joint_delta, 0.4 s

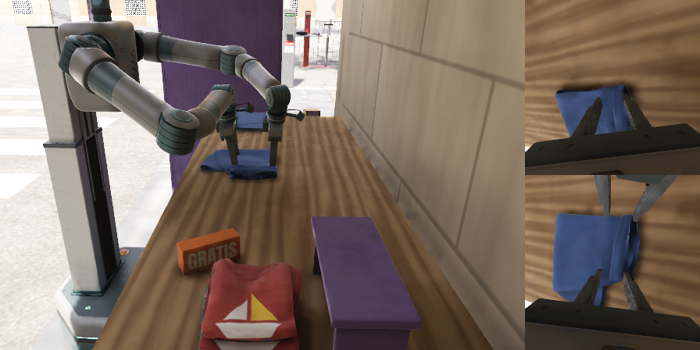R joints 63 34 -78 120 -115 80 83, 515 -55 76, 11 29 -95, 0 -96 -29, 50. L joints 85 -8 -104 55 89 -92 -116, 656 -54 75, -6 29 -96, 0 -96 -29, 51. Torso joints 737. Base. Camera 675 -1470 593, -4 92 -38, 100 4 1

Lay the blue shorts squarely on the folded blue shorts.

R579397480484544645581500 L528623562658518547526500 B500500500
